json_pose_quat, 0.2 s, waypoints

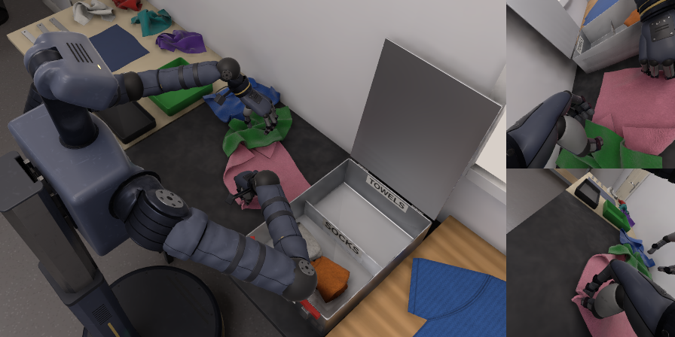R 409 -99 834, 0 0 -100, 24 97 0, 1, tips 15 32 125, 21 48 125, 8 49 126, -12 47 122, -28 49 110. L 588 30 922, 0 0 -100, -40 92 1, 43, tips 15 -18 125, 21 -76 125, 4 -76 125, -12 -76 122, -27 -78 109. Base. Camera -125 -738 2062, 41 46 -79, 73 -68 -1
{"right": {"position": [0.409, -0.099, 0.834], "rotation": [0.002, 0.120, 0.993, 0.000], "gripper": 0.001, "thumb": [0.015, 0.032, 0.125], "index": [0.021, 0.048, 0.125], "middle": [0.008, 0.049, 0.126], "ring": [-0.012, 0.047, 0.122], "little": [-0.028, 0.049, 0.110]}, "left": {"position": [0.588, 0.030, 0.922], "rotation": [0.001, 0.205, -0.979, -0.003], "gripper": 0.043, "thumb": [0.015, -0.018, 0.125], "index": [0.021, -0.076, 0.125], "middle": [0.004, -0.076, 0.125], "ring": [-0.012, -0.076, 0.122], "little": [-0.027, -0.078, 0.109]}, "base": [0.000, 0.000, 0.000]}

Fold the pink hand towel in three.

{"right": {"position": [0.383, -0.097, 0.835], "rotation": [0.001, 0.124, 0.992, 0.000], "gripper": 0.000, "thumb": [0.019, 0.066, 0.110], "index": [0.019, 0.030, 0.116], "middle": [0.005, 0.039, 0.120]}, "left": {"position": [0.593, -0.010, 0.922], "rotation": [0.002, 0.183, -0.983, 0.001], "ring": [-0.012, -0.077, 0.122], "little": [-0.028, -0.079, 0.109]}}
